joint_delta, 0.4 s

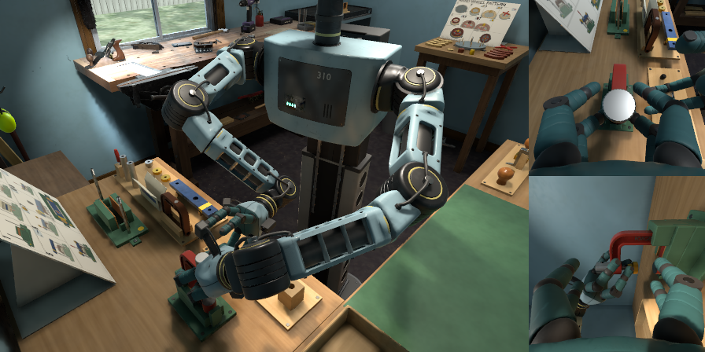R joints 86 -1 -129 102 -3 -106 -52, 512 23 145, 100 -1 1, 1 0 -100, 99, tips 19 -58 131, 19 58 131, -19 58 131, -19 -58 131. L joints 69 21 -63 55 -71 78 -165, 578 28 136, -12 -73 -67, -99 15 1, 42, tips 19 29 131, 19 -29 131, -19 -12 128, -19 14 129. Torso joints 741. Base. Camera 858 373 657, -67 -47 -57, -57 82 0

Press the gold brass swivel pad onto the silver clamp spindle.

R476573588587532498585466t500519500i500481500m500480500r500517500 L500501500498500502498503t500501500i500499500m500498500r500504500 B500500500
